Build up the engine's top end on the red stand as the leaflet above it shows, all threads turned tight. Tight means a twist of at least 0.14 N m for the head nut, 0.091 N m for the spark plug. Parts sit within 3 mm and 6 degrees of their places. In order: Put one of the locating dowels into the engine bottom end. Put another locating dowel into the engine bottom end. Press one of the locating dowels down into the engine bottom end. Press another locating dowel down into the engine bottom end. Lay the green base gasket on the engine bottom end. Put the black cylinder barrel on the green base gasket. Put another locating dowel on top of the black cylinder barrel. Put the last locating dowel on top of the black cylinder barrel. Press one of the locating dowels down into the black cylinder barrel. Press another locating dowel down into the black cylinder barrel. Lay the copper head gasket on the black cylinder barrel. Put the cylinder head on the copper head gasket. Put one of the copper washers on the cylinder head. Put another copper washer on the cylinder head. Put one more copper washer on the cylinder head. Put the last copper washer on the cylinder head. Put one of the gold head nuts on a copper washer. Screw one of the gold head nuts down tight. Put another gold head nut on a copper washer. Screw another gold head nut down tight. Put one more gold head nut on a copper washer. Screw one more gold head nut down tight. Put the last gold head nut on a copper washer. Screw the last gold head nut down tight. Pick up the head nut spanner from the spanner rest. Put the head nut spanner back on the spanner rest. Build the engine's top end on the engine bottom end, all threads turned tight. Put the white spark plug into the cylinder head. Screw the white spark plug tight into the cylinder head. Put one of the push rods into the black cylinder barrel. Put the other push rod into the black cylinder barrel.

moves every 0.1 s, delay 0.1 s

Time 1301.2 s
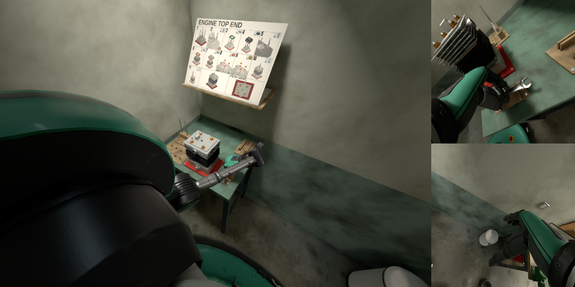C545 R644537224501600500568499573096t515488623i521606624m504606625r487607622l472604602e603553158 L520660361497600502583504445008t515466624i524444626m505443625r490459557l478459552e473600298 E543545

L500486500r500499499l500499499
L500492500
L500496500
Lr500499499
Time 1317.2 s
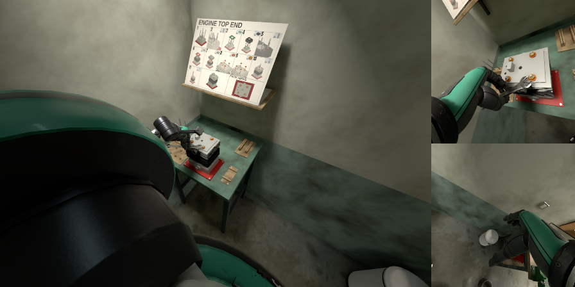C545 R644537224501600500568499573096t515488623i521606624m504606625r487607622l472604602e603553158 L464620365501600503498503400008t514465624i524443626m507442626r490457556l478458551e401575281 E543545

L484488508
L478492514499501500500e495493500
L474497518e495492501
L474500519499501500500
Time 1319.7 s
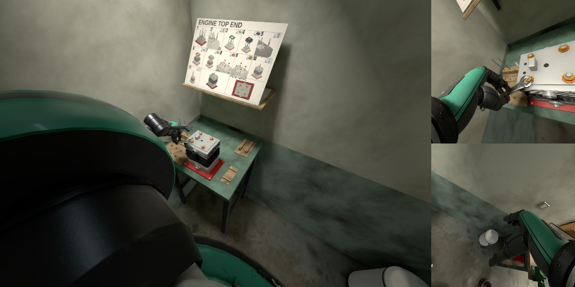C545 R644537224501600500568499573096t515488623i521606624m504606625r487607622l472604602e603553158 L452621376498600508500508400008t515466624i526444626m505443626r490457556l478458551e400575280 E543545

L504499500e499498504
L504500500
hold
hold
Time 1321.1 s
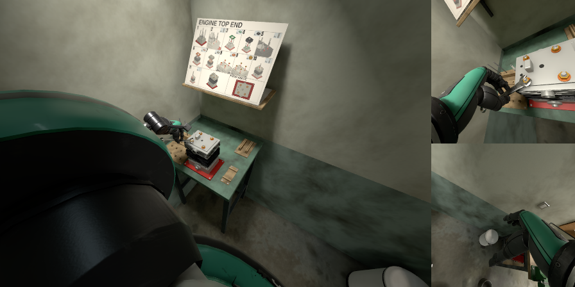C545 R644536224501600500568499573096t515488623i521606624m504606625r487607622l472604602e603553158 L454621378498600508488507401008t516467624i526444626m505444625r490457556l478458551e399573283 E543545

L502499507501509500500
L502499508501509499500t504470488i494516493m501508496
L502499509501509499500
L503499509501509500500e500497505
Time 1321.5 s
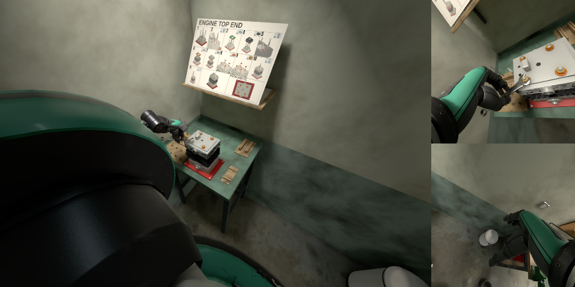C545 R644536224501600501568499573096t515488623i521606624m504606625r487607622l472604602e603553159 L454621379500600507476507403008t517469625i523445625m506447624r490457556l478458551e398570284 E543545

Lt503469487i498514494m500505497
hold
L501499506
Lt502468487i499513495m500503499
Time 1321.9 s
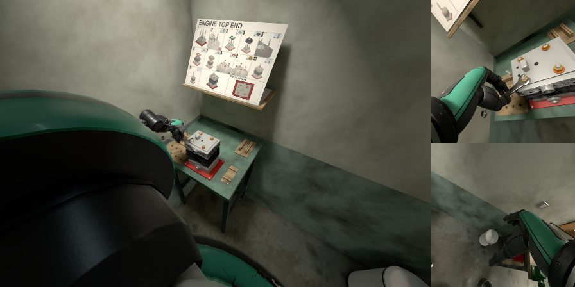C545 R644537224501600501568499573096t515488623i521606624m504606625r487607622l472604602e603553159 L455622380500600507470507405008t517470625i522446625m506447624r490457556l478458551e398569285 E543545

hold
hold
hold
L501499503501497500500
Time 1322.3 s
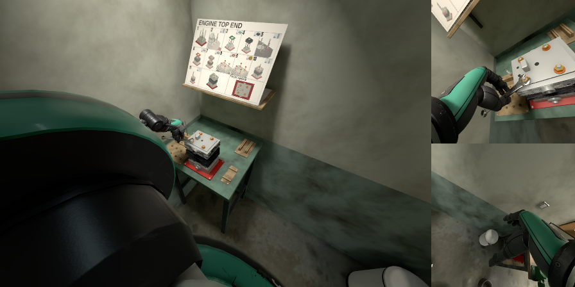C545 R644537224501600501568499573096t515488623i521606624m504606625r487607622l472604602e603553159 L454622380500600507470507405008t516470625i523446626m507447624r490457556l478458551e398569285 E543545

L501499501501494500500
L501499500500492500500
L500499499500492500500i497513494m499505497
L500499498500492500500
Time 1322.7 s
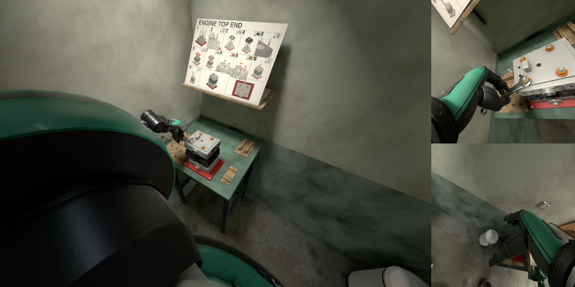C545 R644537224501600500568499573096t515488623i521606624m504606625r487607622l472604602e603553158 L454621379499600507478507403008t515469625i524445626m507445625r490457556l478458551e399571284 E543545

L500499497501492500500t504468487m499507497
hold
L500499499500498500500t504471487i497515493m499509495
hold
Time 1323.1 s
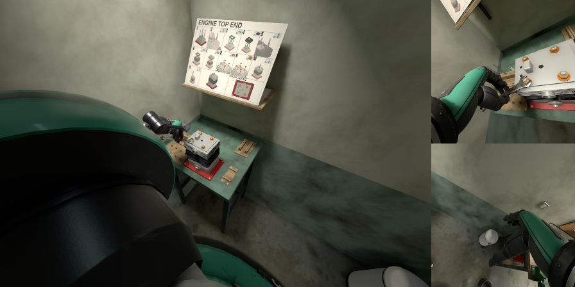C545 R644537224501600500568499573096t515488623i521606624m504606625r487607622l472604602e603553158 L454621378499600508486508401008t514466624i523444626m506443626r490457556l478458551e400574282 E543545

hold
hold
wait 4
L499500501
hold
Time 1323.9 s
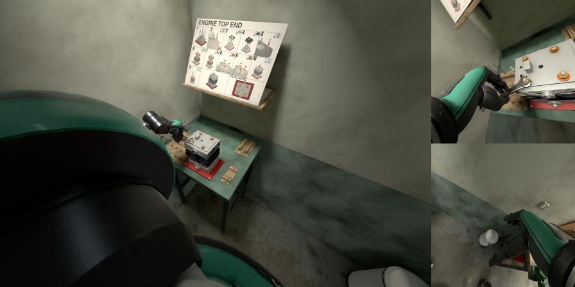C545 R644537224501600500568499573096t515488623i521606624m504606625r487607622l472604602e603553158 L454621378499600508486508401008t514466624i522443626m505443625r490457556l478458551e400574282 E543545

hold
hold
L499500500500497500500
L499500499500496500500
L499499499500497500500
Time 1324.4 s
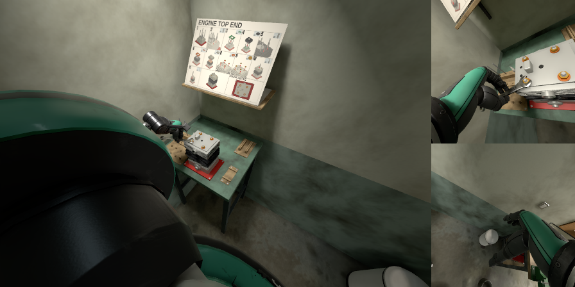C545 R644537224501600500568499573096t515488623i521606624m504606625r487607622l472604602e603553158 L454621378498600508488508401008t514466624i522444626m505443625r490457556l478458551e400574282 E543545

hold
hold
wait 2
L499500500
L497500500
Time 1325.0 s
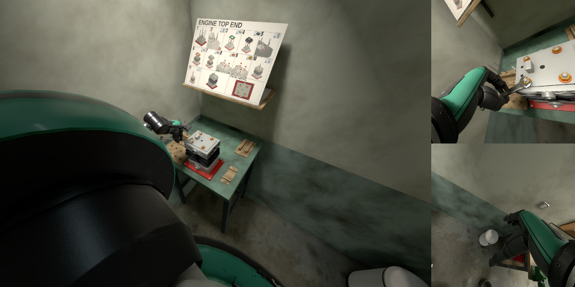C545 R644537224501600500568499573096t515488623i521606624m504606625r487607622l472604602e603553158 L454621378498600508490508401008t514466624i522444626m505442625r490457556l478458551e400574282 E543545

L495500499
L493499499
L492498499
L491496499t506472488m500512495
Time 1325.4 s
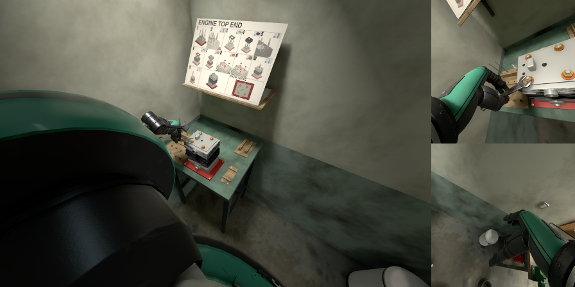C545 R644537224501600500568499573096t515488623i521606624m504606625r487607622l472604602e603553158 L452621378498600508490508401008t514466624i522443626m505442625r490457556l478458551e400574281 E543545

L491492499
L493489501
L500488509499504499500
L508490519498508499500e498488525
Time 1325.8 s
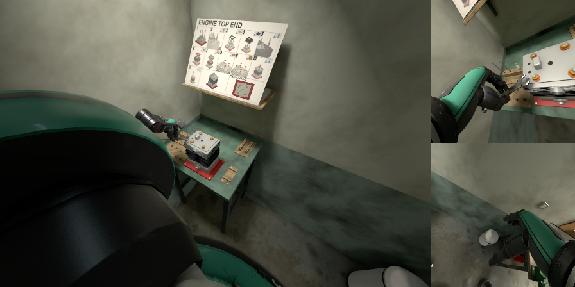C545 R644537224501600500568499573096t515488623i521606624m504606625r487607622l472604602e603553158 L449618378498600508490507401008t515466624i522443626m506443625r490457556l478458551e399573279 E543545

L516495529498512500500e500484537
L521499534498515500500
L521501535498516499500
L520501532499517499500
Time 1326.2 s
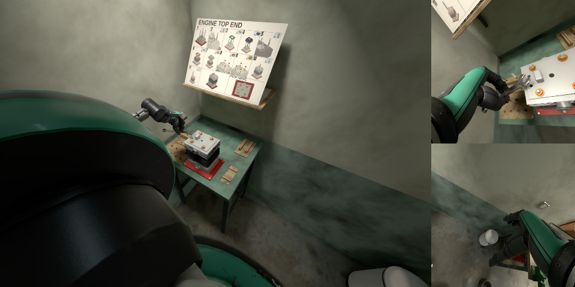C545 R644537224501600500568499573096t515488623i521606624m504606625r487607622l472604602e603553158 L455616389500600504472504404008t515466624i522443626m506443625r490457556l478458551e399568292 E543545

L517500527500517500500
L514499524500517500500
L510499521500517500500
L508499518501517499500t503473488
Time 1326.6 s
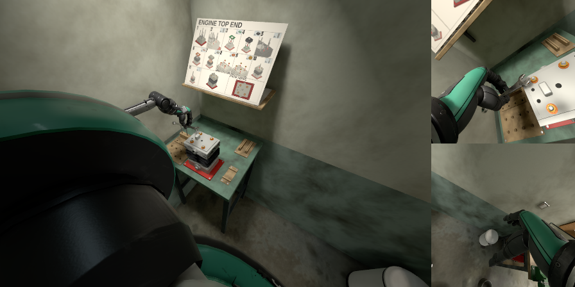C545 R644537224501600500568499573096t515488623i521606624m504606625r487607622l472604602e603553158 L462617400501600502450503414008t515466624i522443626m506443625r490457556l478458551e403560307 E543545

L506499514502517499500e508487517
L505498510502516500500
L503497507502515500500
L502498503502514500500
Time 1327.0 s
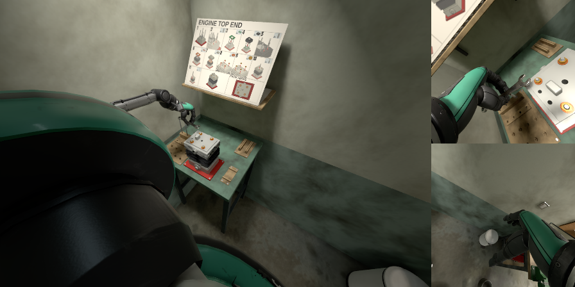C545 R644537224501600500568499573096t515488623i521606624m504606625r487607622l472604602e603553158 L464617406502600503431504428008t515466624i522443626m506443626r490457556l478458551e406554314 E543545

L502503500501510500500
L502509499500505500500
L501510499
L501508499
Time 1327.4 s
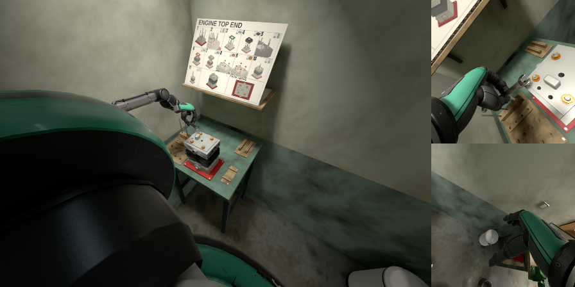C545 R644537224501600500568499573096t515488623i521606624m504606625r487607622l472604602e603553158 L465619406503600504423505437008t515466624i522443626m506443626r490457556l478458551e409555317 E543545

L501504499
hold
hold
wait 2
L500500498502500500500
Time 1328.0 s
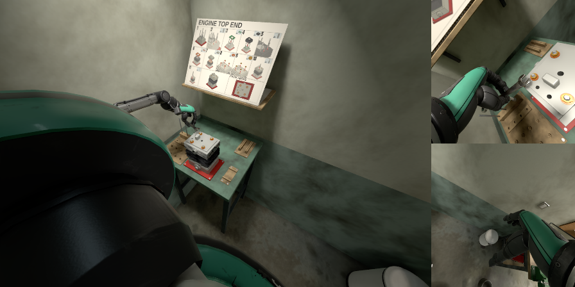C545 R644537224501600500568499573096t515488623i521606624m504606625r487607622l472604602e603553158 L465620406503600504423505436008t515466624i522443626m506443626r490457556l478458551e409556317 E543545

L499501496504499501500
L499503494505498502500
L500502494506498501500e492498492
L502501495505499501500t504473489m499512494e494499494
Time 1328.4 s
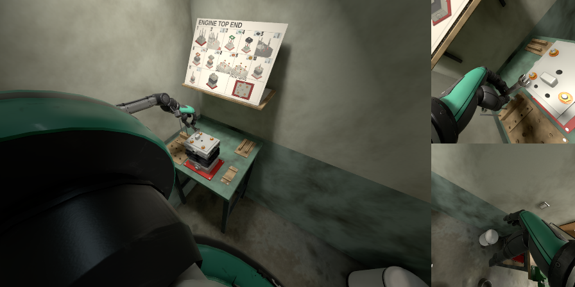C545 R644537224501600500568499573096t515488623i521606624m504606625r487607622l472604602e603553158 L465621405502600509424507436008t515466624i522443626m506443626r490457556l478458551e407556314 E543545

L503500496e497500497
L503500497e499500499
L504500498
L504500498
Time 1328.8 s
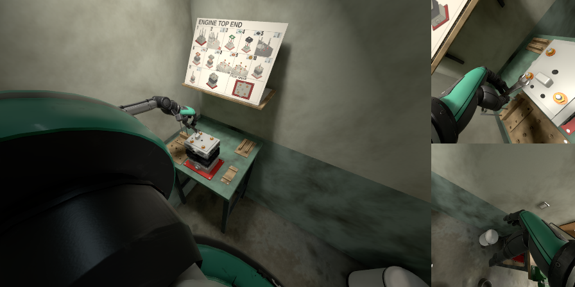C545 R644536224501600500568499573096t515488623i521606624m504606625r487607622l472604602e603553158 L466621403501599513424509435008t515466624i522443626m506443625r490457556l478458551e405556312 E543545

L504499497
L503499497
L503499497
L503500498
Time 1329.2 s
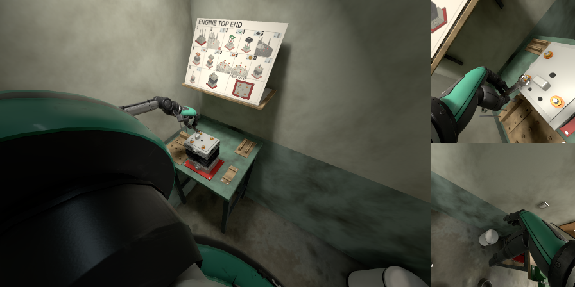C545 R644536224501600500568499573096t515488623i521606624m504606625r487607622l472604602e603553158 L468621402501599513424509435008t515466624i522443626m506443625r490457556l478458551e405555313 E543545

hold
L501500499
hold
hold
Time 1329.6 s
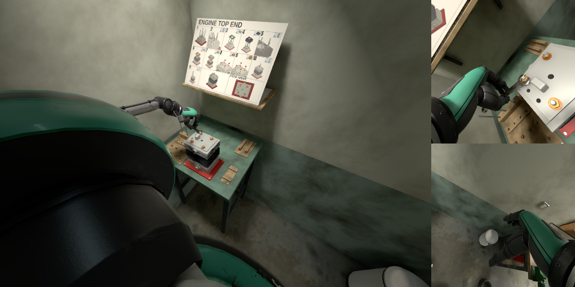C545 R644536224501600500568499573096t515488623i521606624m504606625r487607622l472604602e603553158 L468621402501599513424509435008t515466624i522443626m506443625r490457556l478458551e405555312 E543545

L500499500
hold
hold
L501500501500503500500
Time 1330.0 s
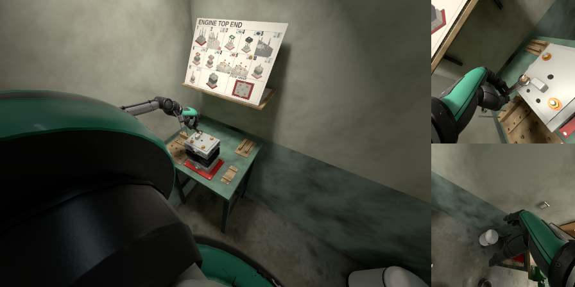C545 R644536224501600500568499573096t515488623i521606624m504606625r487607622l472604602e603553158 L468621402501599513424509435008t515466624i522443626m506443625r490457556l478458551e405555313 E543545

L502499502500506500500
L503499503500507500500
L503499502500507500500
Lt503472488i499515494
